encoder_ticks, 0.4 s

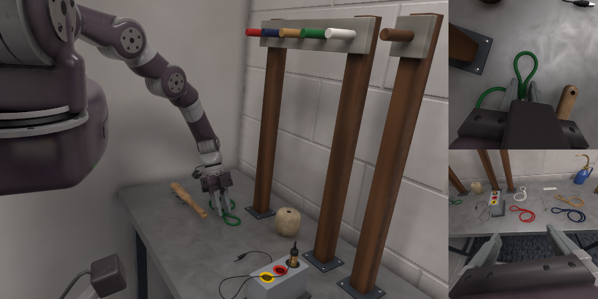R joints 109 57 49 106 -94 -48 133, 195 -307 208, 83 14 -54, 23 -97 10, 94. L joints 24 102 14 33 -141 -41 51, 501 282 17, 12 -39 -91, -96 -29 0, 27. Torso joints 924. Base. Camera 130 -563 546, 37 87 -32, 92 -38 5
3285,2699,2609,3257,981,1502,3563,94,2318,3204,2211,2426,442,1584,2631,27,924,0,0,2048

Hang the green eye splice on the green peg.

3285,2699,2609,3257,981,1502,3563,94,2319,3161,2242,2454,462,1600,2611,0,924,0,0,2048
